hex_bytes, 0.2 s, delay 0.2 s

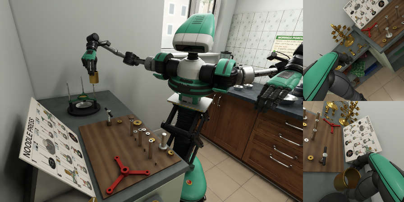R -355 227 946, 0 100 0, 5 0 -100, 48, tips 15 13 124, 24 77 126, 6 76 125, -10 42 56, -22 42 51. L 447 218 519, 0 100 -1, 90 1 43, 96, tips 15 12 123, 21 -106 124, 4 -106 125, -13 -107 122, -28 -104 102. Base. Camera 539, 2 39 92, 100 -5 0

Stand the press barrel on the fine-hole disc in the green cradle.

6216B173D80580388AA70800800800800800800800800800800800800800800800800800800800800800000800800800800800800800800800800800800800800800800800800
